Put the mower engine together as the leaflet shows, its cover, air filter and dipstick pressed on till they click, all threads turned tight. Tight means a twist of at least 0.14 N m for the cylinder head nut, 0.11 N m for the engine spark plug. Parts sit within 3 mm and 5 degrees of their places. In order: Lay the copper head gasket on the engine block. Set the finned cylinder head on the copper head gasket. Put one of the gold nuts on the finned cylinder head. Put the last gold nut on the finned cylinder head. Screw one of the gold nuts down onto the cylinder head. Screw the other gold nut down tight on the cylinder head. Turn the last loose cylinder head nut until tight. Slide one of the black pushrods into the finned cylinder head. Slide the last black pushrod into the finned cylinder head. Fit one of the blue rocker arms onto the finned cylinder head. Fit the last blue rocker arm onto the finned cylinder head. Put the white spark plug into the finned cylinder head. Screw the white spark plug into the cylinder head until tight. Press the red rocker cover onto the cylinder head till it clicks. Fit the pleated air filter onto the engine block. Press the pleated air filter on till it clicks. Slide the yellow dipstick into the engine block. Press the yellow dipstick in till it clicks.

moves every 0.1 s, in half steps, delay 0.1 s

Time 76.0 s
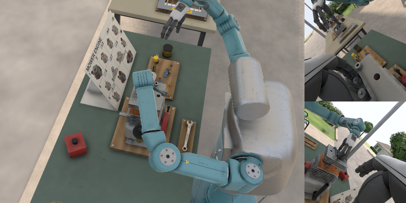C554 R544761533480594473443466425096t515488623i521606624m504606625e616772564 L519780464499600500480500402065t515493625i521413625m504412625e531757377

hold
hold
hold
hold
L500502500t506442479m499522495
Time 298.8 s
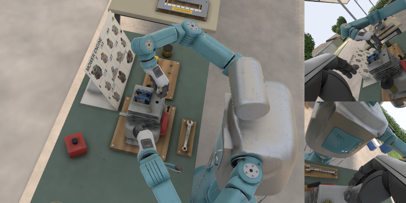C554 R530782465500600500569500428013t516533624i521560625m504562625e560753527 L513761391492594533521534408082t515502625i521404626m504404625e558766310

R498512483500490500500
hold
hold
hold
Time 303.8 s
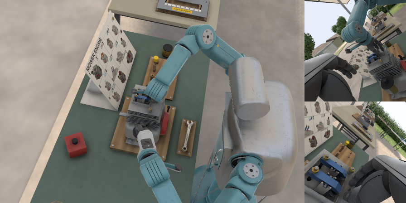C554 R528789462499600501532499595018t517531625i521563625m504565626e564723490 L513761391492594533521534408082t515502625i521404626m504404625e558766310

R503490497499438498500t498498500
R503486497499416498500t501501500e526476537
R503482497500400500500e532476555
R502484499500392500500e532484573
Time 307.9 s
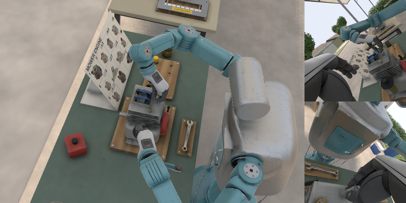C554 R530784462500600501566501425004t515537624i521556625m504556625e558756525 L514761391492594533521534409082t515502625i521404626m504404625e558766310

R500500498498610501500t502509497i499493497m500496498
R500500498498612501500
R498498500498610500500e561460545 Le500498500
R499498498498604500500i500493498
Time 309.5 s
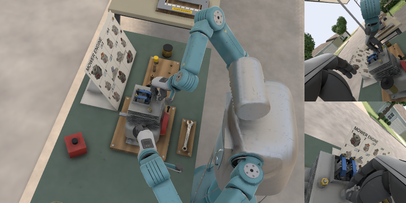C554 R529784461500600500438500579003t514536624i522555625m504554624e573717506 L514761391492594533521534408082t515502625i521404626m504404625e558766310

R498500501500608500500
R498500501500608500500
R500500502500610500500
R500500502500596500500e491510461
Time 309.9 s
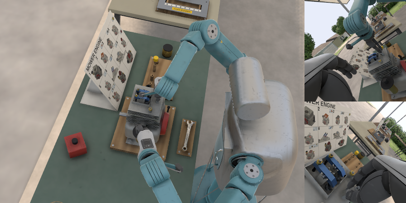C554 R529784462500600500515500599003t514537624i522555625m504555624e567720492 L514761391492594533521534408082t515502625i521404626m504404625e558766310

R500500502500574500500e515486446
R500500500500544502500e519482453
R498500500498518501500
hold
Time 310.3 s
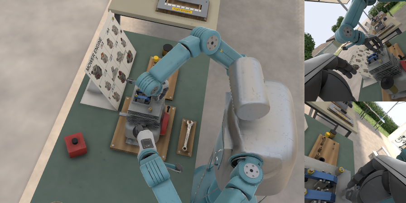C554 R529784462500600501566499575003t515537624i522555625m504555624e568720482 L514761391492594533521534408082t515502625i521404626m504404625e558766310

hold
R500500500500496500500t502508497
R500500500500488500500t501504499i499497499m500499500
R500500500500468500500t499500500i500501500m500501500e493504521
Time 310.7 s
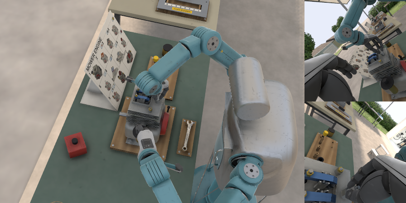C554 R529784462500600500566500575002t516537624i522555625m504555625e568720482 L514761391492594533521534408082t515502625i521404626m504404625e558766310

R500500500500446500500t499499500i500501500e488510542
R500500500500422500500t499498500i500501500m500502500e497502547
R500500498500400500500t499498500i500502500m500502500
R501500496500392500500t500497500i500503500m500503500
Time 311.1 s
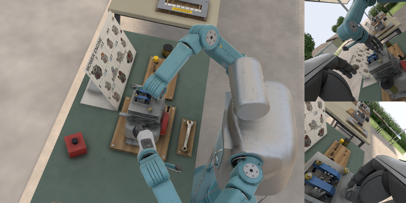C554 R529784462500600500533500594006t515535624i521557625m504557625e567720489 L513761391492594533521534408082t515502625i521404626m504404625e558766310

R500500498500390500500t500498500
R500500500500390500500t500499500i500502500m500502500e526488572
R502500500500390500500m500502500
R502498499500390500500i500501500
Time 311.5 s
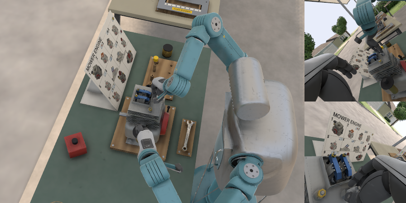C554 R529784461500600500453500588012t515533624i522560625m504560625e572717502 L513761391492594533521534409082t515502625i521404626m504404625e558766310

R502500500500390500500t500499500e527524603
R501500502500390500500
R504500501500390498500
R501502502500392498500e523566596
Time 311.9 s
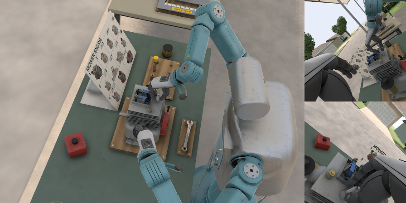C554 R529784461500600500403500524013t515532624i522561625m504561625e577722524 L514761391492594533521534409082t515502625i521404626m504404625e558766310

R500502502500392500500
R501500502500398500500
R501500504500404500500e503552538
R500500502500406498500
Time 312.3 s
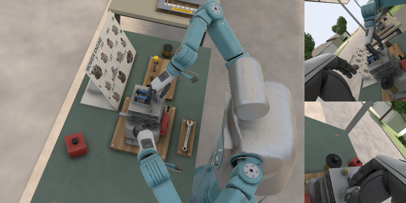C554 R530784461500600501415500447014t515532624i522561625m504561625e581737541 L514761391492594533521534409082t515502625i521404626m504404625e558766310

R498500501500404500500
R498502501500402500500
R500502502500396500500e447540471
R500500502502390500500
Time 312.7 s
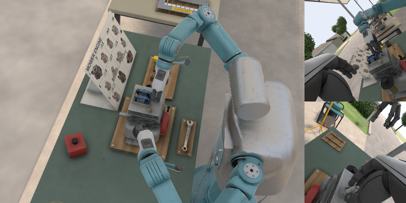C554 R530784462500600500470500405014t515532624i522561625m504561625e575748543 L513761391492594533521534408082t515502625i521404626m504404625e558766310

R498500500502388500500
R498502500500388500500e434518423
R500502500500388500500
R500500500502396500500
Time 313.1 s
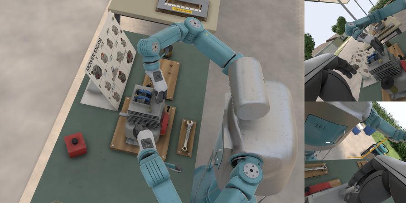C554 R529784462500600500550500413014t515532624i522561625m504561625e562754530 L513761391492594533521534408082t515502625i521404626m504404625e558766310

R498500500504414501500e466498426
R498500500504440501500
R500500500502472500500
R500500500502492500500
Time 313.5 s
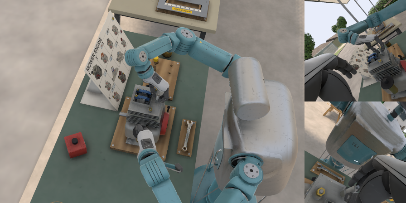C554 R529784462500600500591500460014t515532624i522561625m504561625e554755515 L513761391492594533521534408082t515502625i521404626m504404625e558766310

R500500502
hold
R500500500500502500500t500504500i500496500m500496500
R500500502500508500500t500505500i500495500
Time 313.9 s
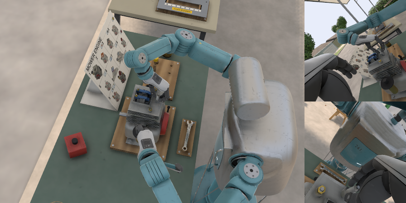C554 R529784462500600500593500463014t515532624i522561625m504561625e553755514 L514761391492594533521534408082t515502625i521404626m504404625e558766310

R500500502500520500500i500495500m500496500
R500500500500540502500t500504500m500496500
R500502500500562502500t500504500i499500499m500496500e524494553
R500502500500586500500t500499500m501495500
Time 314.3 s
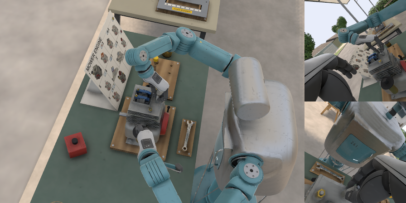C554 R529784462500600500586500448006t515536624i522557626m504557625e555755518 L514761391492594533521534408082t515502625i521404626m504404625e558766310

R502500500500604500500t501503499i499496499m501500500
R502500500498610500500t501508497i499491498m501499499e564486585
R500500500498610501500t502513496i499489497m500498498
R500500500500610502500i500491497m500496497
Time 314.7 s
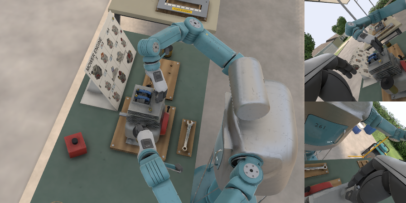C554 R530784462500600501530501405005t515537624i521557626m504556626e565753534 L514761391492594533521534409082t515502625i521404626m504404625e558766310

R498500500500608500500t502511496e564460544
R498500500498604501500e558440522
R499500498498598501500m500497499
R499500498498596500500e533430483
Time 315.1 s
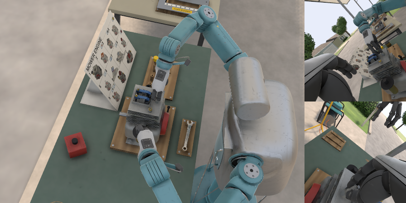C554 R530784462500600501452501412003t514538624i522555625m504555624e579744543 L514760391492594533521534408082t515502625i521404626m504404625e558766310

R498500500500596500500
R498500500500602500500
R496500499500608500500
R496500499500610502500e471448415
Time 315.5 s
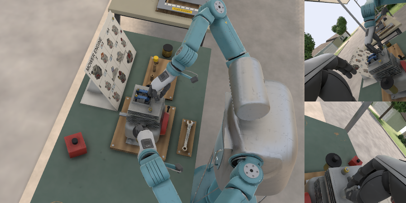C554 R530784461500600501406501466003t514537624i522555625m504555625e583729536 L514761391492594533521534408082t515502625i521404626m504404625e558766310

R496500499500612502500
R496500501498612501500t503512496
R496500501500612500500
R496500501500612500500
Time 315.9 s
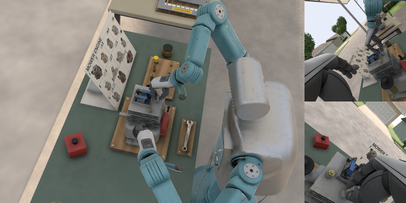C554 R529784461500600500411500546003t514536624i522554625m504554624e577719517 L514761391492594533521534408082t515502625i521404626m504404625e558766310

R498500501500610500500
R498500501500610500500e476504420
R498500501498612500500
R497500503498612500500
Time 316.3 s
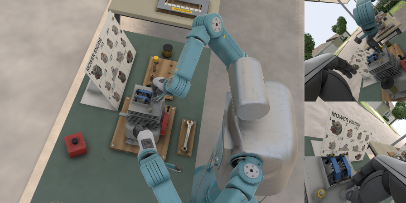C554 R529784461500600501474499596003t514536624i522554625m504554624e571717497 L514761391492594533521534408082t515502625i521404626m504404625e558766310

R497500503498610500500t505513496i499495498
R500500502500596500500e485516466
R500502502500576500500e510492451
R500500502498548500500e516484457
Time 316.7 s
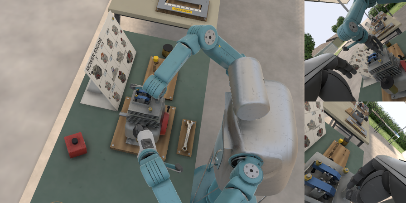C554 R529784462500600501550499587002t515537624i522554625m504555625e566722487 L513761391492594533521534408082t515502625i521404626m504404625e558766310

hold
hold
hold
R500500500498496500500t502511497
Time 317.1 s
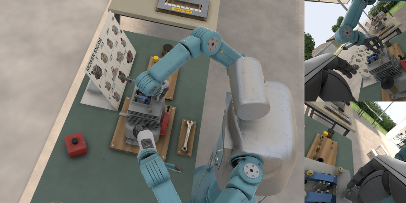C554 R529784462500600501567499574002t516537624i522554625m504555625e568720482 L513761391492594533521534408082t515502625i521404626m504404625e558766310

R500500500498490500500t500505498i500498499m500499499e498502510
R500502500498470500500t498499500i500501500m500501500e494504525
R500502500496446499500t498498500i500501500e490508543
R500502498496418499500t499498500i500502500m500502500e497502549
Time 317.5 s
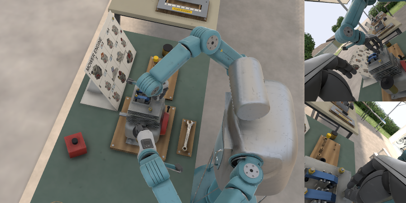C554 R529784462500600502559499581003t517537624i522554625m504556625e567720484 L513761391492594533521534408082t515502625i521404626m504404625e558766310

R500500498498400500500t499498500i500503500m500502500
R501500496500392500500t499497500i500504500m500503500
R501500496500390500500
R500500498500390500500i500503500m500502500e529486570
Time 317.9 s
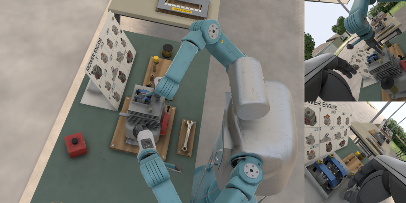C554 R529785462500600500493500600009t516534624i522557625m504558625e569718494 L514761391492594533521534409082t515502625i521404626m504404625e558766310

R500500500500390500500t499500500m500502500
R502498500500390500500
R502500500500390498500i499501500e525526604
R502500500500390498500
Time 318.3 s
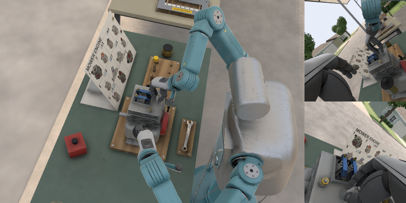C554 R529784461499600500421499562013t516532624i522560625m504561625e574718512 L514761391492594533521534409082t515502625i521404626m504404625e558766310

R504500501500390498500
R503502503500390500500i500501501e526566601
R501502502498392500500
R500500502499398498500
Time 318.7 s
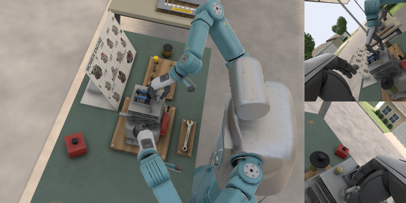C554 R530785461500600501401500483013t515532624i521561625m504561625e580729534 L514761391492594533521534409082t515502625i521404626m504404625e558766310

R497500503500404498500e501554537
R500500502500406500500
R500500502500406500500
R500502502500402500500e460546488
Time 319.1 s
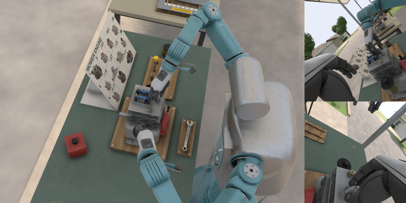C554 R530784462500600500438500421014t515532624i521562626m504561625e580742544 L514761391492594533521534408082t515502625i521404626m504404625e558766310

R498502501500394500500
R498500501500390500500
R500502500502388500500e435526437
R500500500502388500500
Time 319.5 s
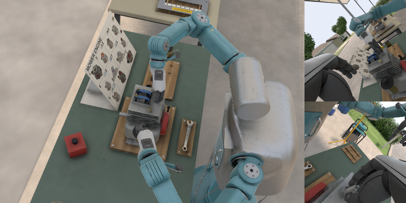C554 R530784462500600500510500401014t515533624i521562626m504561625e569752538 L514761391492594533521534408082t515502625i521404626m504404625e558766310

R500500500502388500500
R498502500502396500500e452500415
R498500500502416500500
R500498500502440500500
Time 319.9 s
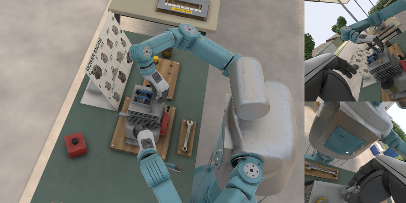C554 R529785462500600499579499439014t515533624i521562626m504561625e556755521 L513761391492594533521534408082t515502625i521404626m504404625e558766310

R500500500502470500500
hold
hold
R500500500501506502500t500502500i500497500m500499501
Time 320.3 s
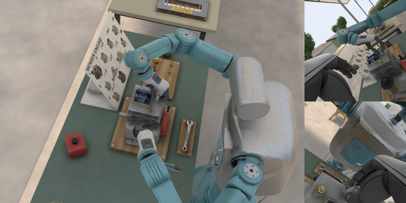C554 R529784462500600500593499463014t515533624i521562626m504561625e553755514 L514761391492594533521534408082t515502625i521404626m504404625e558766310

R498500500501514502500t500505500i500494500m500496501
R500500502500534500500i500493499m500495500
R500500502500556500500t500505500i500497499m500494499
R500502500500580500500t500503500i500499499m500494499e535496568
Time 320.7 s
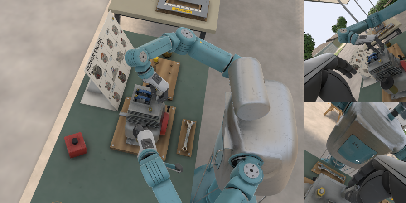C554 R529784462500600500587501451007t515536625i521558626m504558626e555755517 L514761391492594533521534409082t515502625i521404626m504404625e558766310

R502500500500600500500t500502499i500496499m500499500
R502500500498608501500t500506498i499493498m501499499e562486587
R500500500498610501500t501511496i499490497m501498498
R500500498498612500500t502512496m501496498e569470566
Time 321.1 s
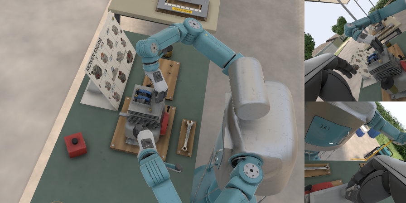C554 R530785462500600501537501407004t515537624i522557626m504556626e564753533 L514761391492594533521534409082t515502625i521404626m504404625e558766310

R499500498498612500500m500496498
R499500498498606501500
R499500498500598502500e550432506
R497500497500596502500
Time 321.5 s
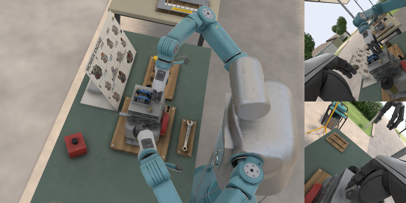C554 R530785462500600501457501410003t514538624i521556625m504555625e578745543 L514760391492594533521534408082t515502625i521404626m504404625e558766310

R497500497498596501500
R496500499498600500500
R496500499500606500500
R496500499500610500500
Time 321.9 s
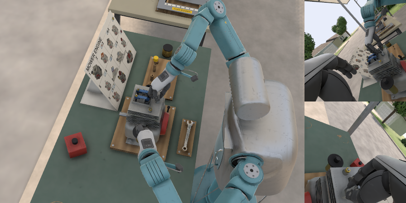C554 R530785461500600500408500460003t514537624i521555625m504555625e583730538 L514760391492594533521534408082t515502625i521404626m504404625e558766310

R496500501500612502500e464456409
R496500501500612500500
R496500501500612500500
R496500501500612500500t504512496i499494498m500498499
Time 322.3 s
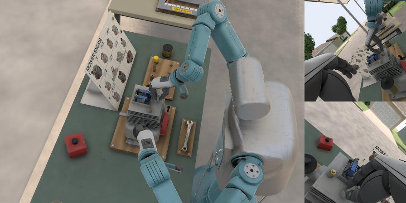C554 R530785461500600500408500540003t514537624i521555625m504555625e577719519 L514760391492594533521534408082t515502625i521404626m504404625e558766310

R496500501502612500500
R498500501500612498500
R498500501500612498500
R500500502500612498500
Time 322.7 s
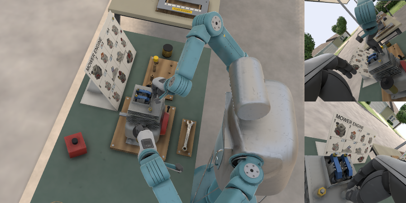C554 R529785461499600500467500595003t515537624i521554625m504555625e570718499 L514761391492594533521534408082t515502625i521404626m504404625e558766310

R500500502500612500500
R500500502500602498500t502513496m501496499e484518461
R502502500500582498500e508494448
R502500499498554500500t499511496m501494497e518482449
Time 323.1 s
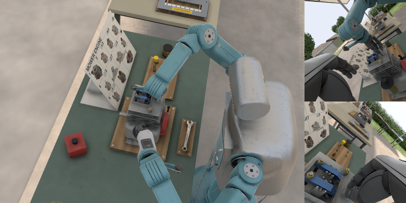C554 R528785462499600501546500589001t518539624i521553625m504557625e565722488 L513761391492594533521534408082t515502625i521404626m504404625e558766310

R500500498498526500500
hold
hold
R502500499t498506498i500498499m500494498
